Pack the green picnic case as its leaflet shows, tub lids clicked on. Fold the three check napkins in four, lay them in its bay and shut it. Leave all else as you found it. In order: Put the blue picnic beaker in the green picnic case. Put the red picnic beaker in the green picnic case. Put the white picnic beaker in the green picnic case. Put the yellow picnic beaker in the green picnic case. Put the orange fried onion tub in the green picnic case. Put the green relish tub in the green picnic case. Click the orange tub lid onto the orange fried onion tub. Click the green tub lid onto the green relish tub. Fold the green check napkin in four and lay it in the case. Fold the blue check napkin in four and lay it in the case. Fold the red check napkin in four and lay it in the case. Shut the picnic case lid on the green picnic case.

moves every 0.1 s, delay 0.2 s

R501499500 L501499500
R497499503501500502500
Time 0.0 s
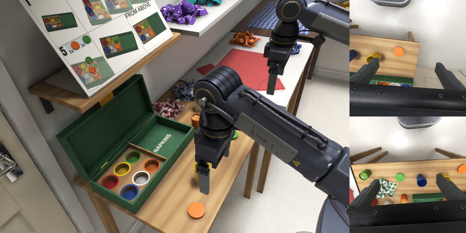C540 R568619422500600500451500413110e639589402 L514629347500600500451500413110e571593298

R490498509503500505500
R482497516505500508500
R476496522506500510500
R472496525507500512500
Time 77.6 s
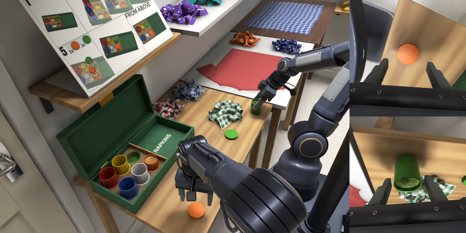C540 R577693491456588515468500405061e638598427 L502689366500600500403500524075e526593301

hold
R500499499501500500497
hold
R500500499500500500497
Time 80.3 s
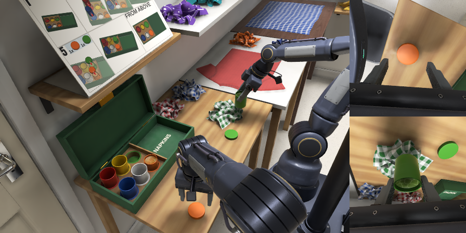C540 R551674480453588507486500401049e633596428 L502689366500600500403500524075e526593301

R460499481500490500500
R460499481500490501500
R461499481500491501500
R461499482500491501500
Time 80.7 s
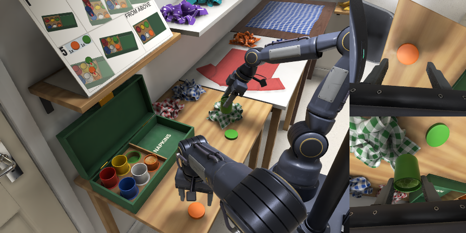C540 R537674473454589501497500400049e625594432 L502689366500600500403500524075e526593301

R461499481500491500500
R460499481501490500500
R460498480501490501500
R462498481500491501500
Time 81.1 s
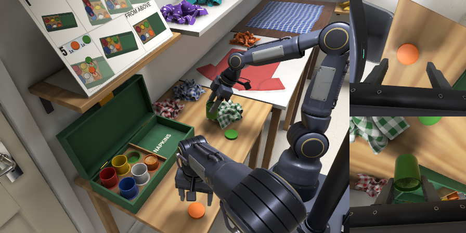C540 R520675465453588495510500401049e612591435 L502689366500600500403500524075e526593301

R462499482500491500500
R460499481500491500500
R460499481500491501500e462502499
R461499481500490501500
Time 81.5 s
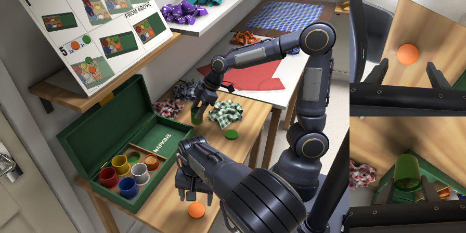C540 R504674456455588489524500403049e597591436 L502689366500600500403500524075e526593301

R462499481500490500500
R462500480500490500500
R462500479500490501500
R462500478500489501500
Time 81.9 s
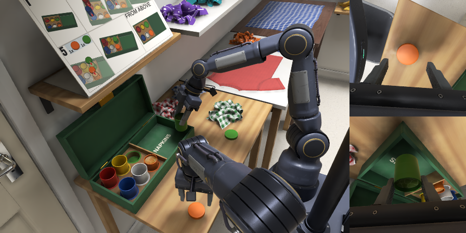C540 R488675448457588483537500407049e582593435 L502689366500600500403500524075e526593301

R463500479500489500500
R462500479500489500500
R463500479500490501500
R462499478500490501500
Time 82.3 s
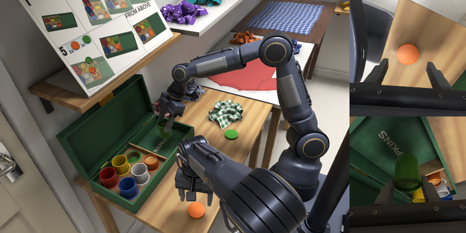C540 R472675438460588476551500414049e567597435 L502689366500600500403500524075e526593301

R463500479500490501500
R463500479500489500500
R464501480500490500500
R470506482500492501500
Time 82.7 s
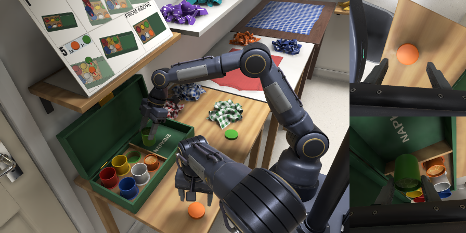C540 R456675429464588470563500423049e553605433 L502689366500600500403500524075e526593301

R477511486500494501500
R486513492
R493512497
R499507499
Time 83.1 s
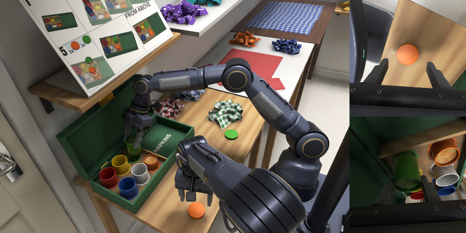C540 R444678421468588466573500431049e540616430 L502689366500600500403500524075e526593301

hold
hold
hold
R501499500
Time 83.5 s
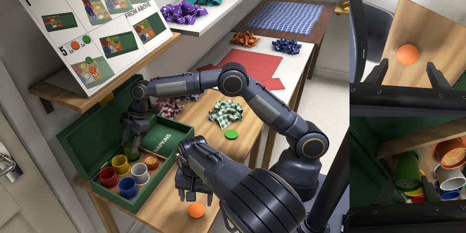C540 R442682420468588466573500432049e538618430 L502689366500600500403500524075e526593301

hold
hold
R502499500
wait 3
R501500500
R501502501
R501504500
R501505500
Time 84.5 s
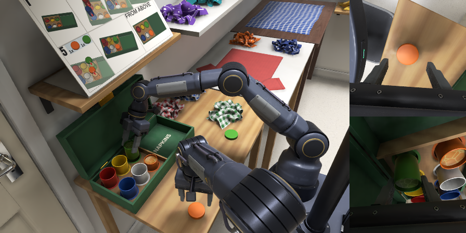C540 R442682420468588466573500432049e538618430 L502689366500600500403500524075e526593301

R501505500
R501505500
R501505500
R501505500
